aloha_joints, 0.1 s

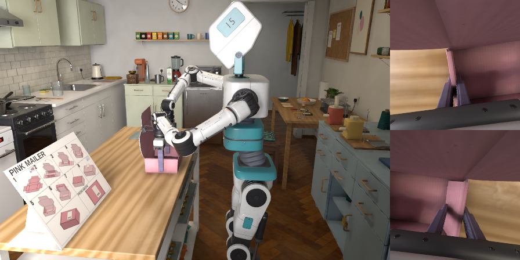R joints 105 25 -124 101 100 -59 69, 443 -110 41, 0 3 -100, 0 -100 -3, 40. L joints 60 29 -70 100 65 -99 65, 442 115 25, 0 0 -100, 1 -100 0, 9. Torso joints 406. Base. Camera 163 1542 640, 8 -96 -28, -100 -8 0
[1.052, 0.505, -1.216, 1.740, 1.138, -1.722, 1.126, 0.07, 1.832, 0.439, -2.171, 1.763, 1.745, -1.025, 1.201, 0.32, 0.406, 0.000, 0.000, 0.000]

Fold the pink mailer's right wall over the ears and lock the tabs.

[1.050, 0.505, -1.217, 1.739, 1.137, -1.719, 1.126, 0.03, 1.827, 0.414, -2.179, 1.747, 1.745, -1.039, 1.208, 0.31, 0.406, 0.000, 0.000, 0.000]
